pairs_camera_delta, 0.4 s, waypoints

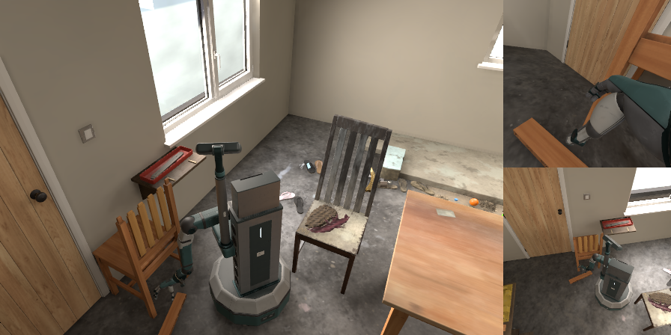R -544 812 1957, -18 97 16, -98 -16 -11, 84, tips 15 -3 124, 21 96 126, 4 96 125. Base. Camera 2070, -1 -81 -58

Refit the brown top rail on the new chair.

position x=+1 y=+131 z=+81 rotation rx=-8.2 ry=+13.0 rz=-2.8 grip=+1 thumb thumb_x=+0 thumb_y=-1 thumb_z=+0 index index_x=+0 index_y=+1 index_z=+0
